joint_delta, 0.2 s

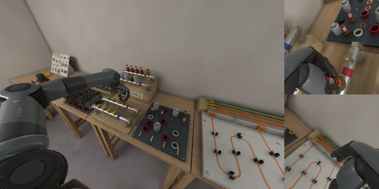R joints 74 138 -42 134 121 -68 27, 401 -364 404, -1 0 -100, 100 0 -1, 96, tips 17 -13 122, 29 106 123, 6 107 125, -18 107 121. L joints 62 84 -64 93 104 -59 -20, 602 375 128, -15 13 -98, -74 64 19, 16, tips 17 -30 124, 25 -61 124, 6 -64 125, -13 -42 57. Torso joints 667. Base. Head 22 36. Camera 131 33 578, 75 30 -58, 37 -93 0

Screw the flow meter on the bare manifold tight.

R500500499499500501498500 L503479512470528462409485t505463482i499517493m500519490r500501500 B500500500
